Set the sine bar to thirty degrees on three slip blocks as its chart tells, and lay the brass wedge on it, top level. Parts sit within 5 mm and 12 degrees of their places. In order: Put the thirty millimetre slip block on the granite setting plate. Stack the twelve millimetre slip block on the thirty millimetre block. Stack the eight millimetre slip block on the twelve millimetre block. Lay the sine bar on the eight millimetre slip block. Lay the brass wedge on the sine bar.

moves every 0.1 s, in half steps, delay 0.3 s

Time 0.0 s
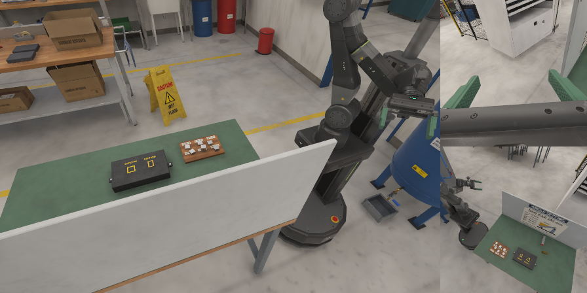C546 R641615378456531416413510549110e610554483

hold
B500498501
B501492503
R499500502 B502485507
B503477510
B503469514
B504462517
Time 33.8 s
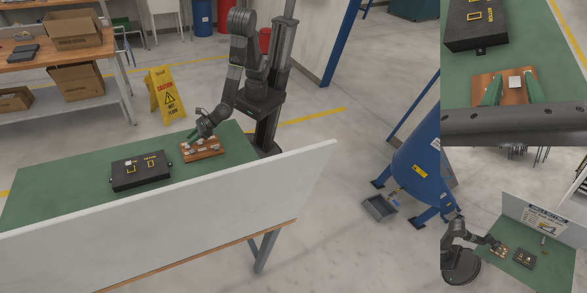C546 R461689445425564482477500597035e523573497

R484532497
R483534499
R487528500
R492518501
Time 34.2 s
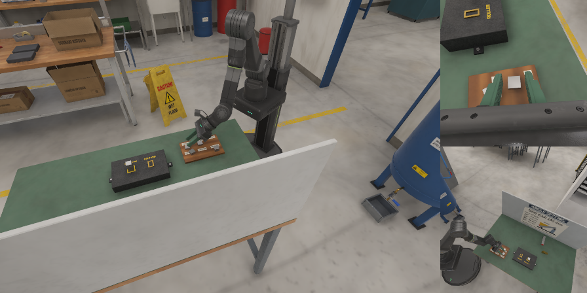C546 R459692444426564483477500597035e521575496

R494508500
hold
R502498501
hold
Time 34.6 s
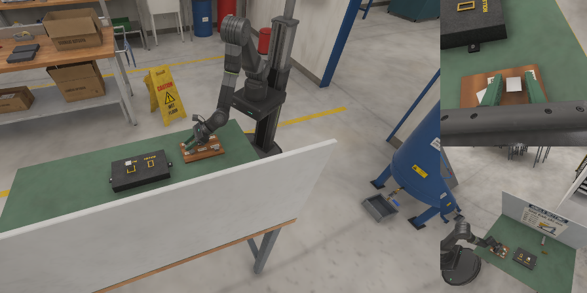C546 R457698444426564483477500597035e517579493

hold
hold
R500498503500500500465
hold
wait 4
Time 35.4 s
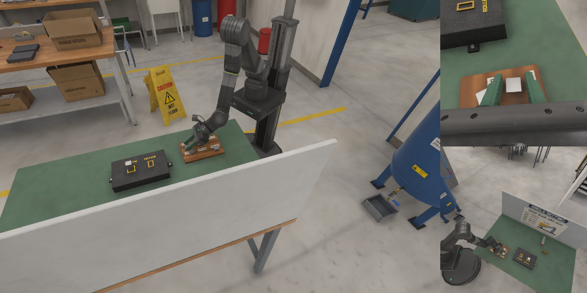C546 R456698444426564483477500597035e516580493

hold
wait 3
R497488497
R490470494502500501500
R472454484503500503500
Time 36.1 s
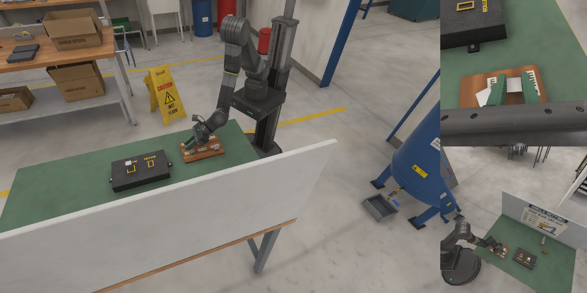C546 R456698444426564483477500597023e516580493

R449448470505500504500
R431452457505502504500
R422456450503502503500
R419460447502500501500
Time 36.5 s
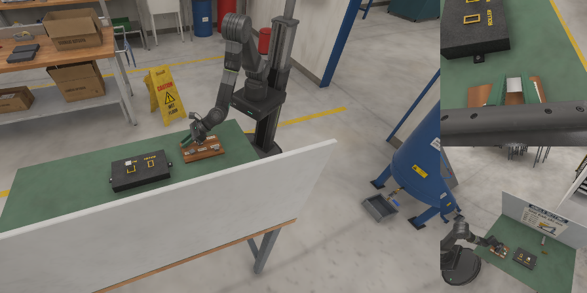C546 R452691441425564484477498597023e518578494

R419462447503498500500
R418468446501496498500
R416470444498496499500
R415474443497494500500
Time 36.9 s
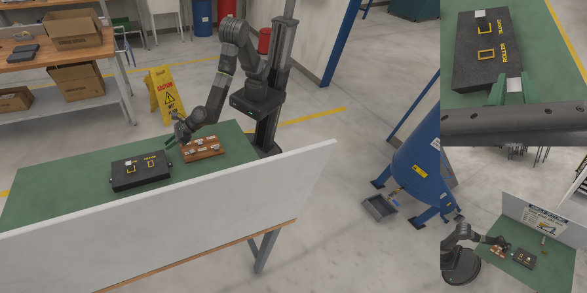C546 R435682429424564486478495597023e515580493

R416476441496492499500
R422482447496492499500
R433488456494492500500
R448494466494492500500
